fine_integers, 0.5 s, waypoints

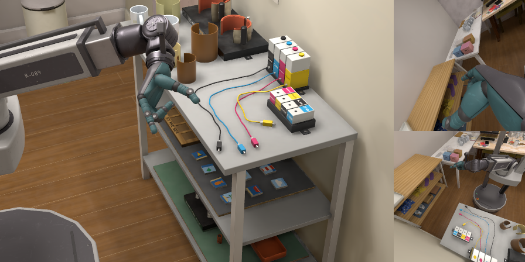R 486 -415 306, 41 -87 -27, -88 -30 -37, 63, tips 15 -9 122, 16 102 119, 7 36 87, -9 32 79, -19 32 71. Base. Camera 250 -1534 1105, 20 78 -59, 97 -25 -1
48552,-41484,30584,15901,-15257,15602,6286,1504,-857,12201,1568,10224,11894,650,3635,8671,-875,3172,7858,-1850,3220,7079,0,0,0

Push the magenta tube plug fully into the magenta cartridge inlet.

53679,-39762,30769,16847,-10516,16561,3715,1511,1185,12206,1516,8964,12247,648,3642,8670,-879,3163,7819,-1783,3245,7037,-3,-1,0
